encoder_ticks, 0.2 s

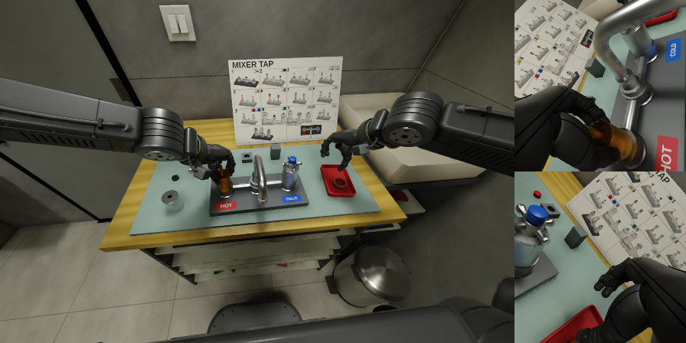R joints 123 77 -114 130 77 -62 41, 451 -253 112, 0 0 -100, 96 29 0, 49, tips 12 8 105, 20 70 106, 6 70 105, -8 34 56, -18 33 50. L joints 133 36 -129 128 81 -36 54, 436 51 99, -2 1 -100, -74 67 2, 26, tips 14 -19 104, 20 -57 106, 4 -58 105, -8 -34 48, -18 -34 44. Torso joints 627. Base. Head -6 48. Camera 132 -10 445, 67 -7 -74, -10 -99 0
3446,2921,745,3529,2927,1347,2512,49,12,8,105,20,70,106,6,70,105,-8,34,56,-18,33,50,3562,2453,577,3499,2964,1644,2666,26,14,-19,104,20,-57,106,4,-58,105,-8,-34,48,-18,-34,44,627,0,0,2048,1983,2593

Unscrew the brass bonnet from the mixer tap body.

3448,2923,747,3531,2928,1345,2511,49,13,8,105,20,70,106,6,70,105,-8,34,55,-18,33,50,3552,2374,633,3535,2848,1401,3156,11,18,-52,91,18,-39,100,4,-40,98,-8,-35,48,-18,-34,44,626,0,0,2048,1982,2593
